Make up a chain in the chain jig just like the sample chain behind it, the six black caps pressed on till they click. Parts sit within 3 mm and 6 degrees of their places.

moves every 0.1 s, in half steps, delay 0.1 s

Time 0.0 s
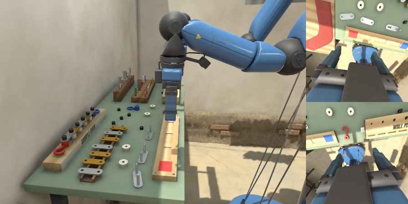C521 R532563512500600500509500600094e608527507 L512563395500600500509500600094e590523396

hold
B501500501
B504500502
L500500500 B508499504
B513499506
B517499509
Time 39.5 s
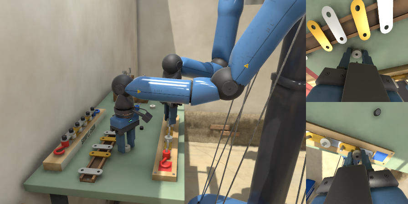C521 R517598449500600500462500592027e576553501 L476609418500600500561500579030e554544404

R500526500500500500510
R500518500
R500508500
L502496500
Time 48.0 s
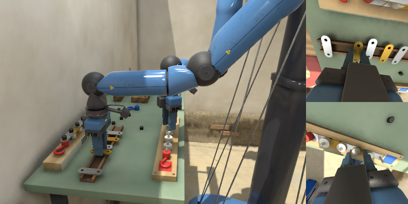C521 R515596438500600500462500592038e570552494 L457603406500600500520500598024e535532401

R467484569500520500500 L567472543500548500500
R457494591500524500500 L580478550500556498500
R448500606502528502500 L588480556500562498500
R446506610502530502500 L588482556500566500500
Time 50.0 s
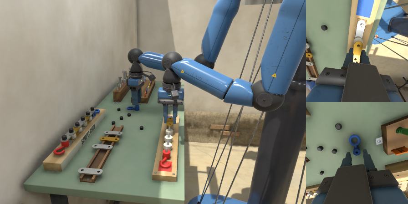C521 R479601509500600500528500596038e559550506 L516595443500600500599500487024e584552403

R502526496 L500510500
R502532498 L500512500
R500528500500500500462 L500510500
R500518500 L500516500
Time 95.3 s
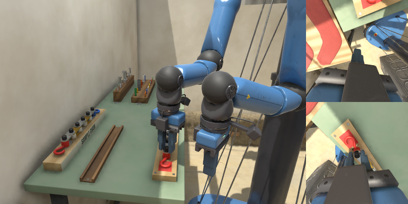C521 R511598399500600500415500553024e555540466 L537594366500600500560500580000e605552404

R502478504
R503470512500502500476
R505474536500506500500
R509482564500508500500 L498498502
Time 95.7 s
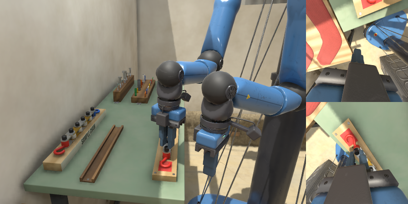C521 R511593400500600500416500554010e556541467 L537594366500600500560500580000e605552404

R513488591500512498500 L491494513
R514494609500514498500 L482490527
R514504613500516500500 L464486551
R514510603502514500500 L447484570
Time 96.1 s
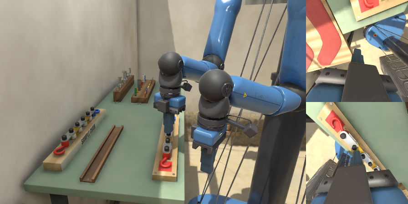C521 R514590419500600499420501561000e562548481 L535593368500600500560500580000e604552403

R510512575502510500500 L436490585
R505514544502506500500 L430498589
R501520520 L434506587
R500526506 L440510579
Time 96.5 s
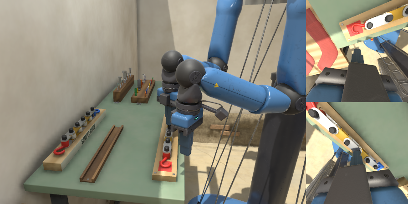C521 R516593436500600500426500567000e570551493 L521590386501600499560500580000e597553398

R500526500 L456512557
R500528500 L473512536
R500530500 L487520515
R500526498 L494528502
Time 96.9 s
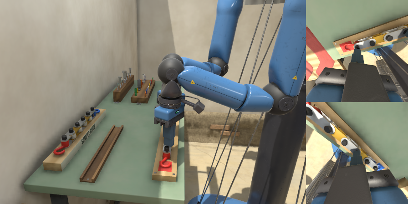C521 R516595437499600500426500567000e570551493 L512593399500600499560500580000e589553398

R500512500 L494530498
R500496504 L496528496
R502490522 L496528496500502500500
R501486542 L496526496
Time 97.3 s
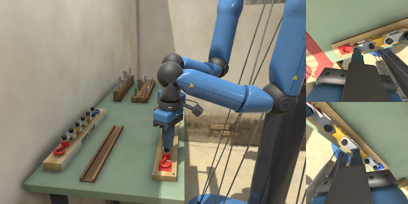C521 R516595437500600500426500567000e570552493 L512595400500600500560500580000e589553398

R502494552 L498512496
R502504550 L498496500
R500514530 L499490520
R501520510 L503486544
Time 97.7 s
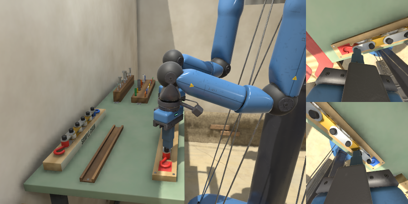C521 R517594448500600500426500567000e575553500 L511595400500600500561500580000e589553398

R502522502 L508490556
R502528502 L510500553
R502528502 L504514532
R502526502 L497524508
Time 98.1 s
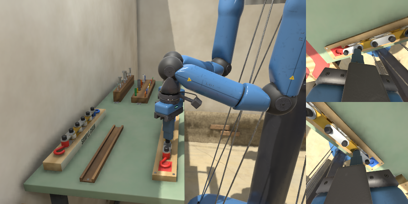C521 R517595449499600500426499567000e576553500 L513593411500600499561501579000e589553398

R504512502 L496526498
R504496506 L496528498
R504490526
R503488544
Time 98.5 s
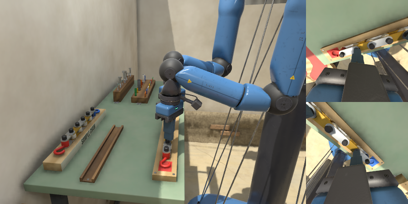C521 R518595449499600500426500567000e576553501 L513595412500600500561500579000e590553398

R502494554 L496512496
R502502550 L498498496
R500502530 L496494498
L498496498
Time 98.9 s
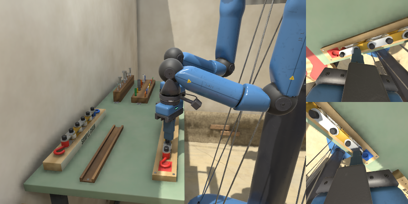C521 R519593460500600500426500567000e582553505 L513595412500600500561500579000e590553398

hold
hold
hold
hold
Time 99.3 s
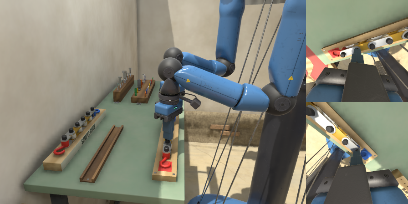C521 R519593461500600500426500567000e583553506 L513595412500600500561500579000e589553398

R498502500
R498502500 L498500500
hold
hold
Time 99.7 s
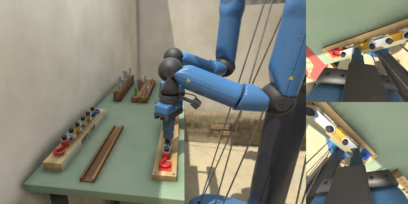C521 R519594461500600500426500567000e583553506 L512595412500600500561500579000e589553398

hold
R500512502 L504494524
R500524502 L506490548
R500526502500502500500 L506494558
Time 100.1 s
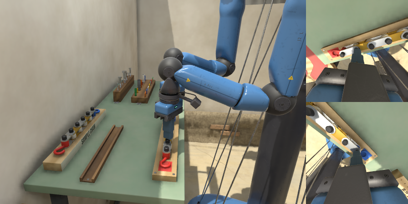C521 R519594461500600500426500567000e583553506 L513594414500600500561500580000e589553398

R500528500 L506504554
R500530500 L502516532
R500528502 L497524510
R500514502 L496526498
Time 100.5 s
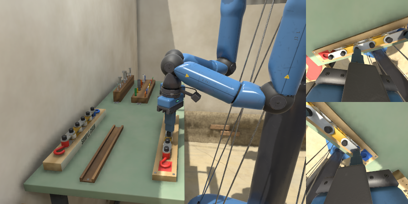C521 R519595461499600500426499568000e583553506 L515594425500600499561501579000e588553399

R500498502 L496528498
R497486512 L496530496
R492480527500504498540 L496526496
R486480549500508498540 L496512496500498498500
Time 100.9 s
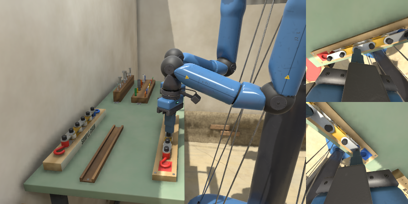C521 R519594462499600500426499567000e583553506 L515595425499600500561500579000e588553399

R481484570500510500540 L496496494
R480488584500512500540 L491486485500502500500
R485494589500514500540 L488480469500504500540
R486500587502514500528 L484480443500506500540
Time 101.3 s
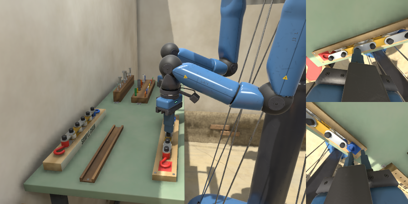C521 R516590477500600499431501573032e587553507 L513594423500600500561500579000e588553399

R488504579502512502500 L476482418500510502540
R490506559502508502500 L469486402500512500540
R493508535502504500500 L464490394500512500540
R495506516 L462494391498514500540
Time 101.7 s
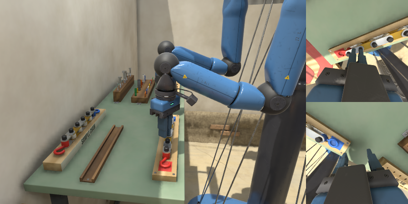C521 R513591493500600499438500579060e590553506 L509590407500600500566500575017e585553398

L462498389498514500528
L462500391498512500500
L464502392498512500500
L466504398498512500500
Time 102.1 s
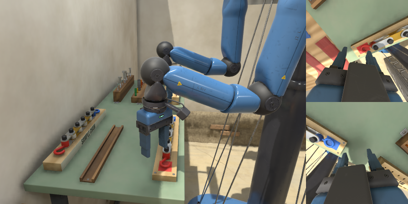C521 R513592495500600500438500579060e589553506 L500590383500600500573499568060e576551395

L469508406500512500500
L477508432500510500500
L485506459
L495504482498502502500
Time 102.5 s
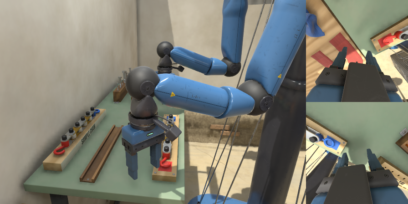C521 R513592495500600500438500579060e589553506 L494591363501600501579499562060e567549388

L500500496
hold
hold
hold
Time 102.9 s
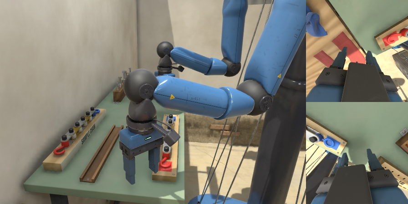C521 R513592496500600500438500579060e589553506 L493591361500600500579500561060e567548388

hold
hold
hold
hold
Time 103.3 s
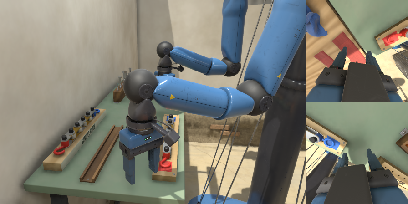C521 R513592495500600500438500579060e589553506 L493592361500600500579500561060e567548388

hold
hold
hold
hold
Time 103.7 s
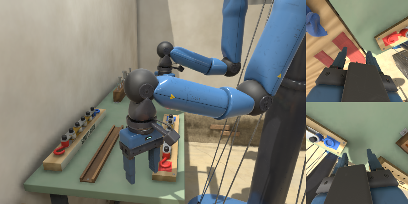C521 R513592495500600500438500579060e589553506 L493591361500600500579500561060e567548388

hold
hold
hold
hold
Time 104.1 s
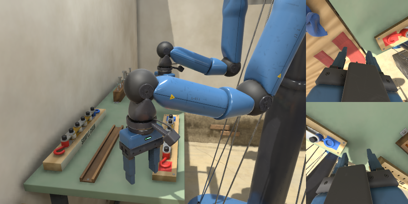C521 R513592495500600500438500579060e589553506 L493592361500600500579500561060e567548388

done
